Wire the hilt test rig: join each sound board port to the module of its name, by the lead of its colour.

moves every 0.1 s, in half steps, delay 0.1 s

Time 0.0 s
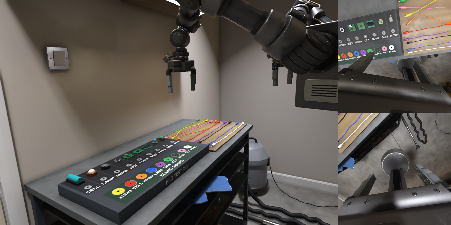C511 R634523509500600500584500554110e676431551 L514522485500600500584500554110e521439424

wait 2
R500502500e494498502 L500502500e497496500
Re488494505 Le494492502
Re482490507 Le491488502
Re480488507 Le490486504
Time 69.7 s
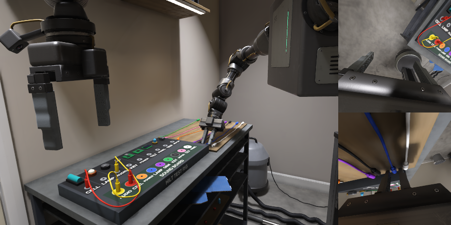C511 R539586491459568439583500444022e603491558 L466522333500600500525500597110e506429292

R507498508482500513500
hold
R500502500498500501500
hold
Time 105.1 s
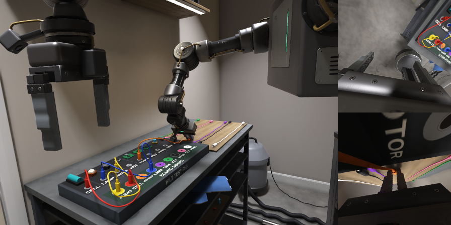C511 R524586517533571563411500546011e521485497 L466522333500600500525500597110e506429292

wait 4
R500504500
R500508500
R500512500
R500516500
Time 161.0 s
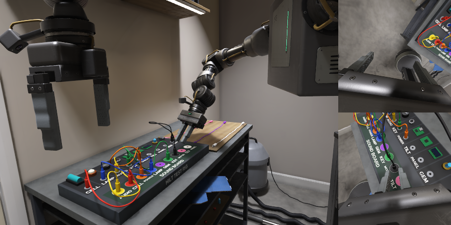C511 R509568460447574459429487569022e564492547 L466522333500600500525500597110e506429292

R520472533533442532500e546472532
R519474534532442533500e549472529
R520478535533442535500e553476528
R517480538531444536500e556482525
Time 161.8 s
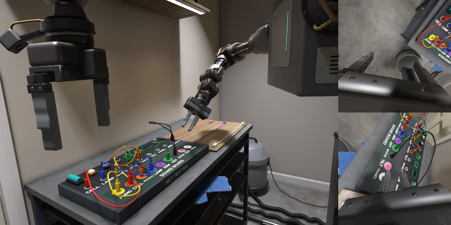C511 R516559474448569450425435487022e585483557 L466522333500600500525500597110e506429292

R513500542531446539500
R513504542531446539500
R511506541531446542500
R510508539531446542540
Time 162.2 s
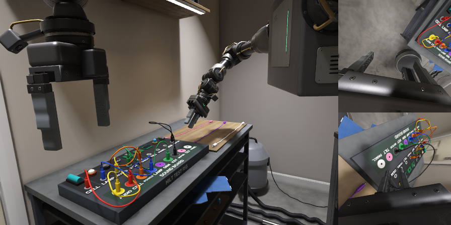C511 R519559482449567446457426449022e594482559 L466522333500600500525500597110e506429292

R510510539531448542540
R511512538531448545540
R511514538531448545540e521496503
R511516538531448545529e515494503
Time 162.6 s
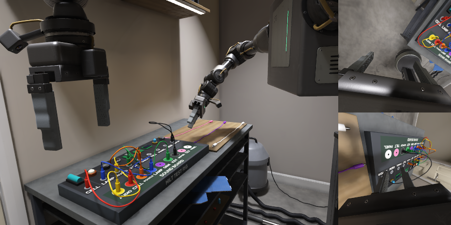C511 R521562490450564441502433426048e600482560 L466522333500600500525500597110e506429292

R511518538531450545500e513494502
R513522534529450546500
R513526531528450547500
R514528525528450547500
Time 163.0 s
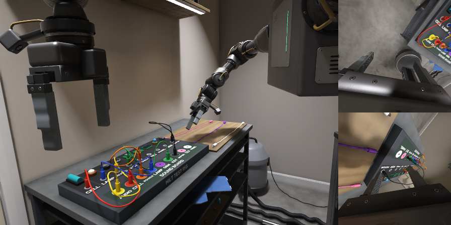C511 R523565497452561437547457423070e602482560 L466522333500600500525500597110e506429292

R511530519528452547500
R506528510525456544500
R505524503521464537500
R504516502515476527500
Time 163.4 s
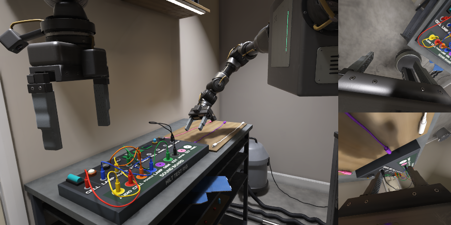C511 R525571501454558432578490438070e600484559 L466522333500600500525500597110e506429292

R503508500e502510499
R500502500503496503500e504508499
Re503502500
R500498500500500500500
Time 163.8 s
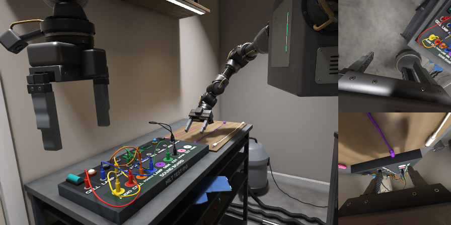C511 R526573501455557432583500445070e600485559 L466522333500600500525500597110e506429292

hold
hold
R502544496500502500460
R505582493500504500460
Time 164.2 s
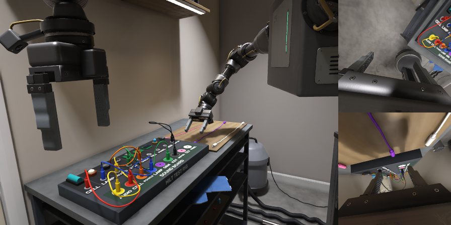C511 R526573501454557432583500444070e600487559 L466522333500600500525500597110e506429292

R505578493500502500460
R502540499500502500460
R500514500500500500472
R503508500
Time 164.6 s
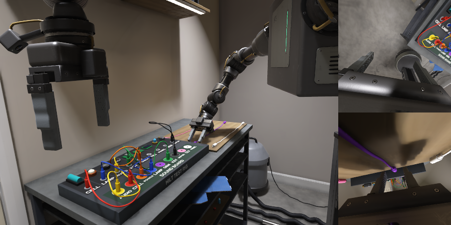C511 R526586500454557432582500443031e595493557 L466522333500600500525500597110e506429292

R500504500
hold
hold
R500500500500502500475
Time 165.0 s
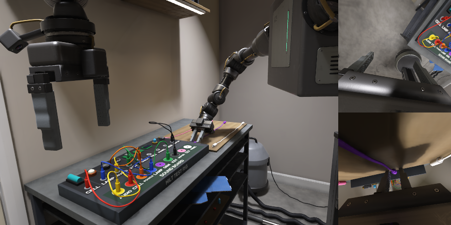C511 R526586500454557432583500444025e595493557 L466522333500600500525500597110e506429292

hold
hold
hold
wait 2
R500492500
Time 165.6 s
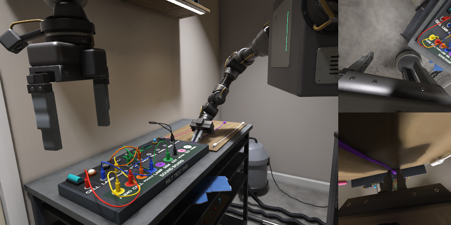C511 R526586500453557433582500443011e595494557 L466522333500600500525500597110e506429292

R500480500499500498500
R497466500495510488500
R496456501489522478500
R494448500482536468500
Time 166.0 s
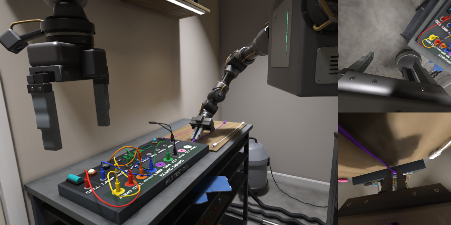C511 R526581500453558434578492437011e598490558 L466522333500600500525500597110e506429292

R493442501476546460500
R490442501475550456500
R487442500472552455500
R485444497473552457500e515470505
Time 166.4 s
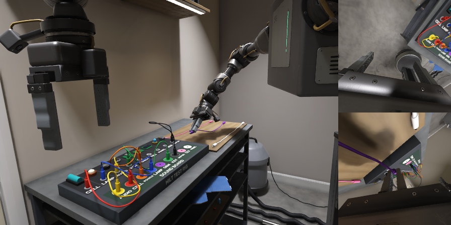C511 R524569500449562440546461420011e604484560 L466522333500600500525500597110e506429292

R485444497472552458500
R480446496470552460500
R479448494470554460500
R475452490472554461500
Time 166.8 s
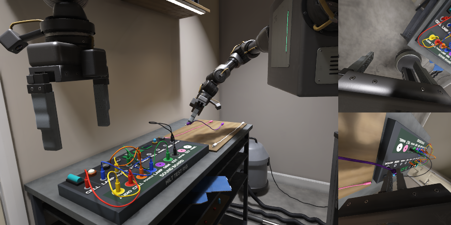C511 R520558500446566447502438422011e606480560 L466522333500600500525500597110e506429292

R471454488470554462500
R466460485470556462500
R462464483469556464500
R458472479469556464500
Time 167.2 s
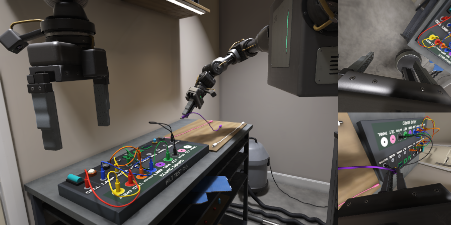C511 R514550497445569454458429443011e601478560 L466522333500600500525500597110e506429292

R456480477468558467500e441488493
R454488474468558467500
R454494474470558468500
R454504474468558469500
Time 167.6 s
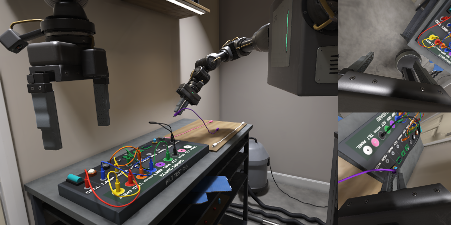C511 R505547492444573460427434482011e588476558 L466522333500600500525500597110e506429292

R454512474469560471500
R459524474469560471500
R462532475468560472500
R470542478466560473500e445520476
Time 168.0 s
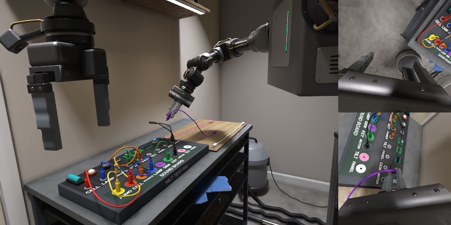C511 R496551487444576467417451528011e575478554 L466522333500600500525500597110e506429292

R479550481468560475500e452526475
R485556486469562477500e459530477
R491558489469562477500
R495554491469562477500
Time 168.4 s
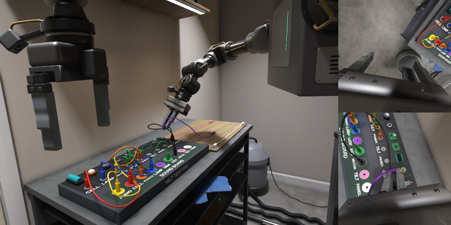C511 R493562484445579474432475569011e566484549 L466522333500600500525500597110e506429292

R499548493468562478500
R502538493473554481500
R505528496480542486500
R502518499489524494500
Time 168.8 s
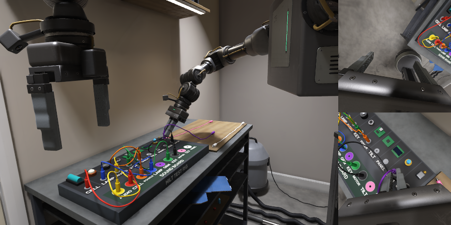C511 R492570482447582479460498592011e563490546 L466522333500600500525500597110e506429292

R500510500
R500504500
hold
hold
R503510500
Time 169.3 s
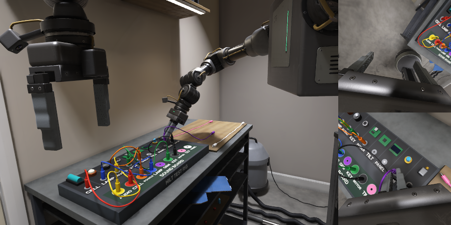C511 R492572482446582480464500593011e563491546 L466522333500600500525500597110e506429292

R503520500
R501522502e499506498
R498514501
R498512501
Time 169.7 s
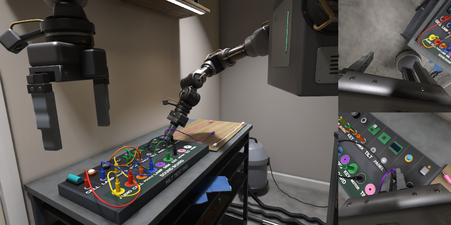C511 R493575482446582479464500593011e563493546 L466522333500600500525500597110e506429292

R502516499
R503520500
R503526500
R501530502
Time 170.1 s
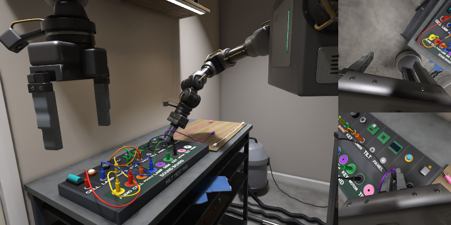C511 R493576482445581480464499593011e563494546 L466522333500600500525500597110e506429292

R503538500
R504544502
R504548502
R504548502
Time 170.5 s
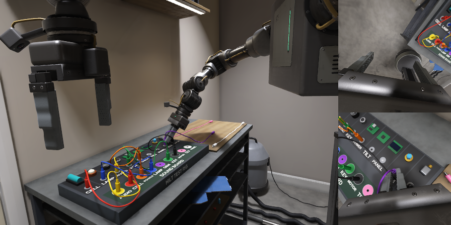C511 R493577482443580480465499593011e565496546 L467522332500600500525500597110e506429292

hold
R504542502
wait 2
R501522502
R500504500
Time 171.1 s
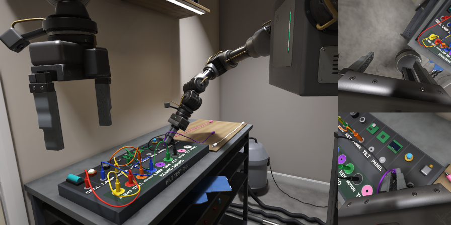C511 R493578482443580479465499594011e565496546 L467522332500600500525500597110e506429292

R500496500
R500492500
hold
L503498500
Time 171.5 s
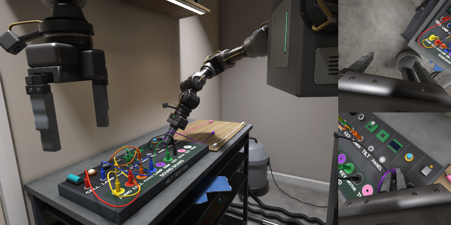C511 R493578482447582479464500593011e563495545 L466523333500600500525500597110e506429292

hold
hold
R500490500 L503500497
R500490500498500501511
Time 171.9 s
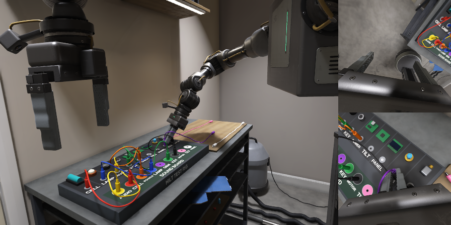C511 R493578482447582480464500593011e563495545 L466522333500600500525500597110e506429292

hold
hold
hold
R506502500
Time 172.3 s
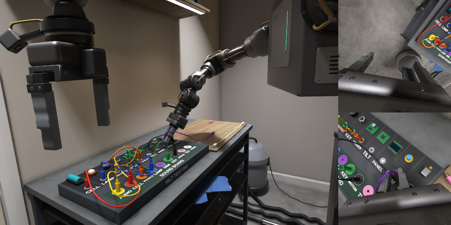C511 R492576482446582479464500593022e563494545 L466522333500600500525500597110e506429292

hold
R507498502
R514484504
R526468512
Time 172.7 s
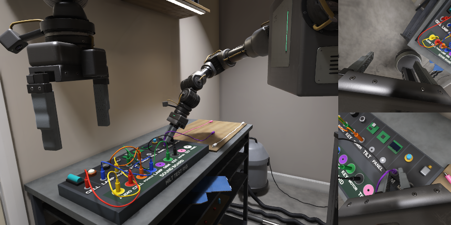C511 R493576483447582479464500593022e564493546 L466522333500600500525500597110e506429292

R540454518e532464525
R553450531503498495500
R564450540507492483500
R572458549512484471500
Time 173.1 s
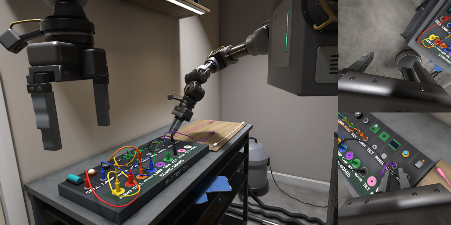C511 R502567487448583480463500593022e571485552 L466522333500600500525500597110e506429292

R575464556518480463500
R575476562521476458500
R576484566524476455500
R575494568527476455540e475456493
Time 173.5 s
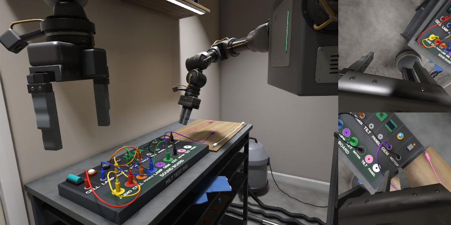C511 R516560498473595485450500587022e572473553 L466522333500600500525500597110e506429292

R575500568529476457540e468460485
R572506568530476458540e459454480
R570510569533476458540e448456471
R569512570535476461528e444462466
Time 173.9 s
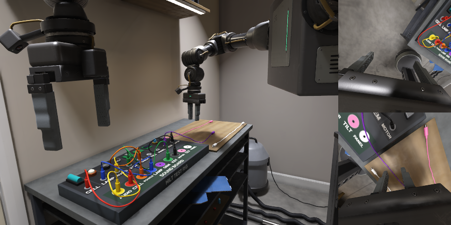C511 R531560512502600501437500577050e566465550 L466522333500600500525500597110e506429292

R570516569537474463500e440474462
R567518569538474464500e435486458
R566524567538476464500e430506452
R561530561539476469500e422516443
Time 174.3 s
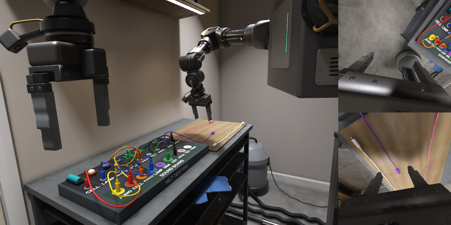C511 R545564525524593528424500565070e554462543 L466522333500600500525500597110e506429292

R556534555540476470500e417540432
R540534540539476474500e416552425 Le500502497
R525536523534480478500e425564425 Le500504497
R509526511522486486500e447546442
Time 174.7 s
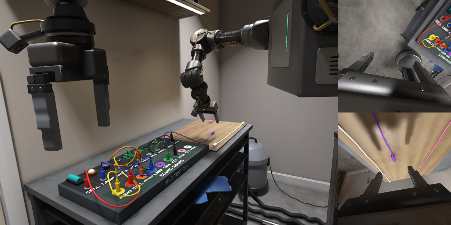C511 R555570535534576555415500552070e539471529 L466522333500600500525500597110e506429292

R504516505
hold
hold
R502500499500500500500
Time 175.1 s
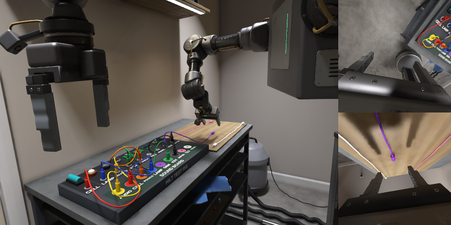C511 R555573536535571561413500549070e536474526 L466522333500600500525500597110e507430292

R501506502502500499460
R506542513507504496460
R512578524512508492460e498588486
R513574521510508494460e500584484 L500500503
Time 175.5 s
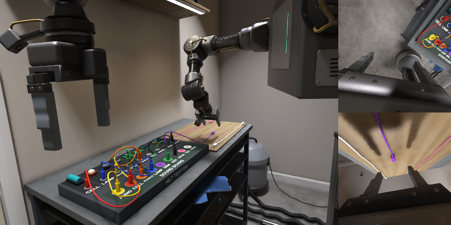C511 R556578538537568563414500550062e535483524 L466522332500600500525500597110e507430292

R505540509504504499470e503542495
R500516500501500502500
R500508497
hold
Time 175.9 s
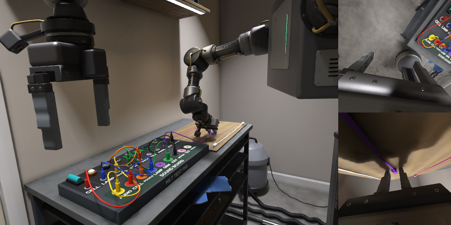C511 R557586540540565564415500553025e535489523 L466522333500600500525500597110e506430292

hold
R500502500500500500475
hold
R500500500
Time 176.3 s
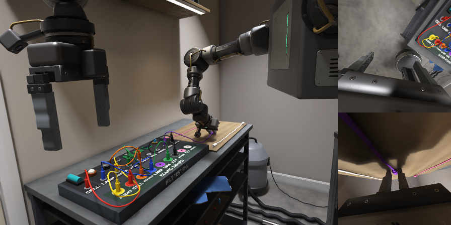C511 R557586539540565565415500552012e535489522 L466522333500600500525500597110e506430292

hold
hold
hold
R500482500
R499462498498500501500
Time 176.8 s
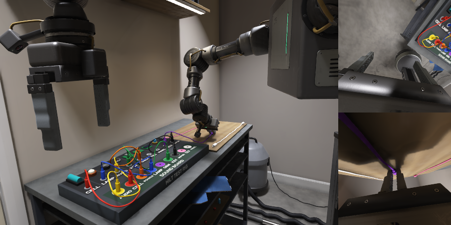C511 R557586539540565564415500552011e535489523 L466522333500600500525500597110e506430292

R495436491493504504500e508432525
R491418484485506507500e511404528
R481406469479510513500e522380531
R474406454475514517500e534380534
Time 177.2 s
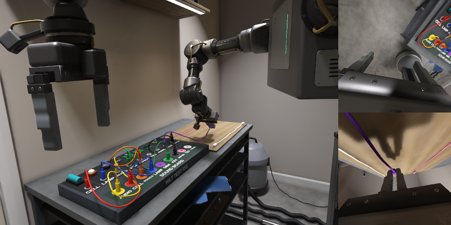C511 R555573537538571559416500554011e538471528 L466523333500600500525500597110e506430292

R463414439473516518500e538396528
R454426429472516519500e535414520
R446438420473514521500e528430510
R442450412474514522500e520446504
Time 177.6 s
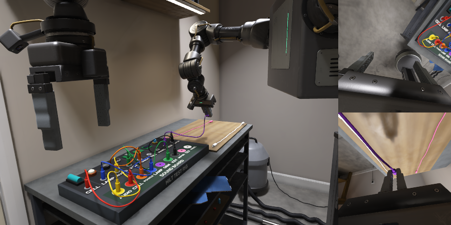C511 R548556525533585541422500563011e545452532 L466522333500600500525500597110e506430292

R444462408474514522500e513462500
R442470405473514524500e509472498
R440478404473514524500e502480493
R437482403476514524500e495492491
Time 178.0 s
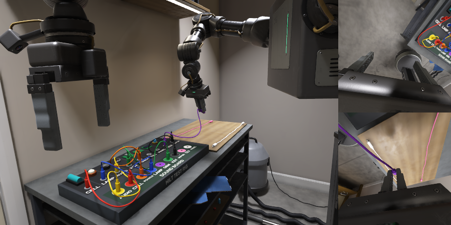C511 R536549506521595522428500570011e546446531 L466522333500600500525500597110e506430292

R436488402476514524500e492510497
R435492400477516525500e486516493
R436496399475516527500e481514484
R438500401478514527500
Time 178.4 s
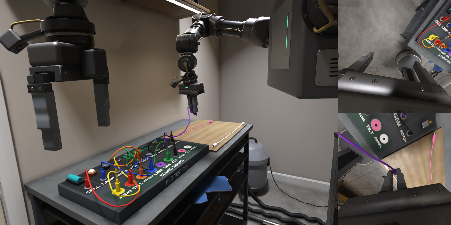C511 R523546486506600505436500577011e543447529 L466522333500600500525500597110e506430292

R438502401480514528500
R436506399480514528500
R436510402480514528500
R436516402481514530500e460534460
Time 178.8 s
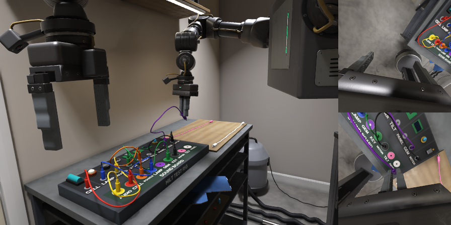C511 R510547466487599491444500583011e536452523 L466522333500600500525500597110e506430292

R436522402482514531500e457542453
R439530402482514531500e457550450
R440544406482514531500e458570449
R444558414483514533500e461586449
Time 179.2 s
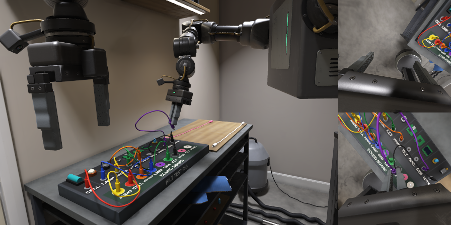C511 R498551446466592481452500588011e528462513 L466522333500600500525500597110e506430292

R455572430483514533500e477602462
R467578449485514532500e493616480
R482572473490512528500e507610502
R494558490493510522500e516592510
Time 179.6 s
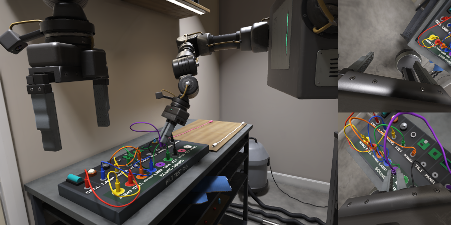C511 R489565433446581476461501592011e525482508 L466523333500600500525500597110e506430292

R500536500496506514500e515556514
R503520503e509528508
Re504508505
R500504500
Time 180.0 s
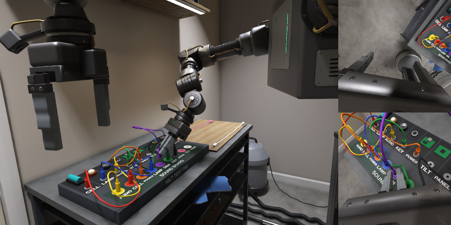C511 R489571433439576477464500593011e527490509 L466522333500600500525500597110e506430292

R500502500
hold
hold
hold
R500510503
